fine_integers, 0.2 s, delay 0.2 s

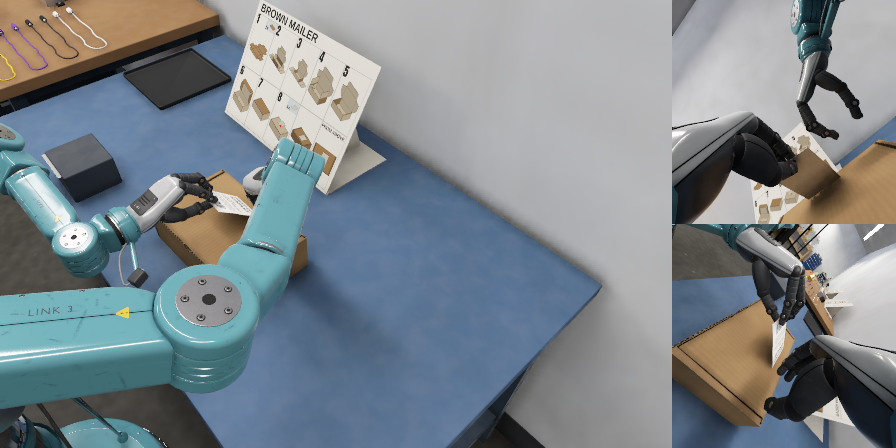R 573 -125 952, 21 0 -98, 4 100 1, 37, tips 15 21 124, 21 73 125, 4 73 125. L 507 -23 963, 82 1 -58, -58 -1 -82, 0, tips 16 -39 123, 21 -50 125, 5 -51 124. Base. Camera 224 -646 1597, 47 49 -73, 72 -69 0
57251,-12521,95167,613,29344,82,3682,1530,2099,12424,2097,7268,12549,425,7294,12505,50714,-2254,96325,-16527,16375,-8513,0,1576,-3852,12337,2139,-4950,12495,463,-5119,12442,0,0,0

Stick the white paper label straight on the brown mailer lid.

57249,-12531,95171,614,29345,82,3656,1543,2072,12426,2092,7268,12571,424,7225,12553,49304,-2203,92751,-16696,16593,-8249,0,1740,-4522,12112,2074,-4500,12314,467,-4954,12355,-3,1,0
